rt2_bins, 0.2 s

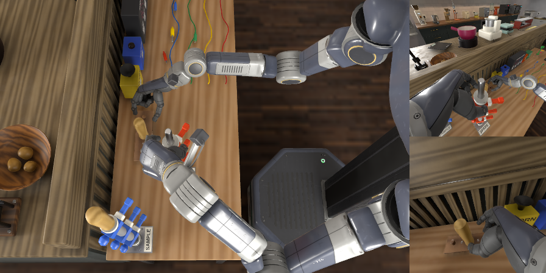R 662 -163 804, 24 66 -71, 94 -34 0, 33, tips 15 13 124, 15 80 125, 6 44 74, -10 40 66, -21 39 60. L 556 31 1076, -19 -54 -82, -94 34 0, 31, tips 16 -15 125, 15 -79 126, 6 -44 67, -10 -42 58, -22 -41 53. Base. Camera 480 329 1920, -1 -35 -94, -100 0 1

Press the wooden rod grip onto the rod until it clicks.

0 128 128 128 128 128 128 167 128 128 128 128 128 128 128 128 128 128 128 128 128 128 128 130 142 139 128 128 128 164 128 128 128 128 128 128 128 128 130 128 128 131 128 128 129 128 128 128
